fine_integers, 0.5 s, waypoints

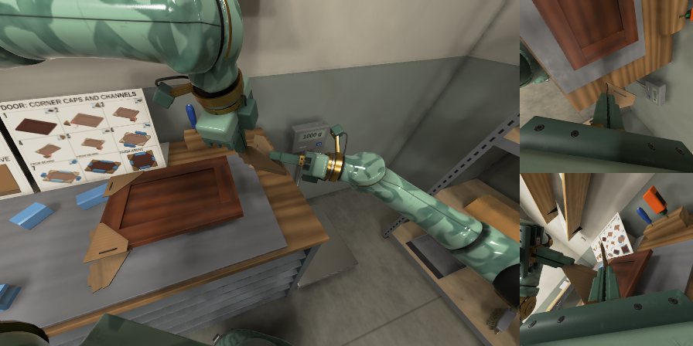R 496 51 216, 9 100 0, 82 -8 -57, 2. L 438 117 279, 36 -4 -93, 93 -8 36, 2. Base. Head 12 45. Camera 159 17 493, 69 15 -71, 21 -98 0
49569,5077,21649,-14820,-6891,-8167,212,43815,11685,27859,20937,19260,3525,186,0,0,0,2087,7866

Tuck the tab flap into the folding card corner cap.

49463,5132,21752,-13128,-10731,-11867,0,45832,11570,26980,20880,19335,3479,0,12,-21,0,1923,7889
